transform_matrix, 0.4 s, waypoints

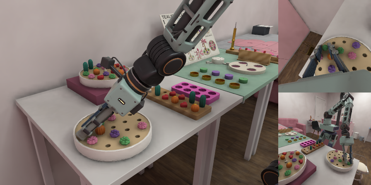R 461 533 55, 54 46 -71, 65 -76 0, 28. Camera 3 754 377, 68 -60 -41, -67 -74 -2
matrix: 0.542 0.645 0.538 0.461 0.455 -0.764 0.458 0.533 0.707 -0.003 -0.707 0.055; gripper: 0.028

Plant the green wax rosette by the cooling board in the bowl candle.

matrix: 0.544 0.645 0.537 0.462 0.455 -0.764 0.457 0.532 0.705 -0.004 -0.709 0.059; gripper: 0.040
